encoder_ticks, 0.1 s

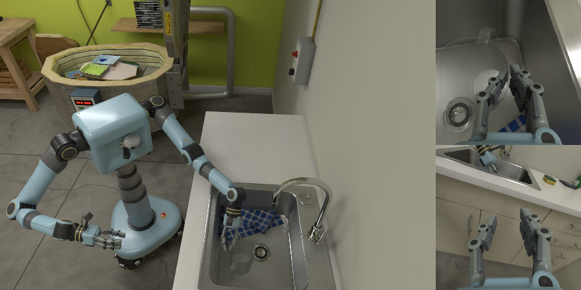R joints 3 53 122 94 -32 124, 517 -246 950, 70 69 -18, 70 -62 34, 39. L joints 73 -2 29 36 -68 119, 791 91 861, 43 -56 -71, -83 -56 -6, 3. Torso joints 326. Camera 1243 -339 2031, -56 47 -68, 65 76 -1
2083,2656,3431,3112,1685,3457,39,2878,2026,2375,2453,1272,3401,3,326

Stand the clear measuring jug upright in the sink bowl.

2085,2652,3430,3110,1682,3457,39,2886,2026,2350,2452,1283,3395,0,326
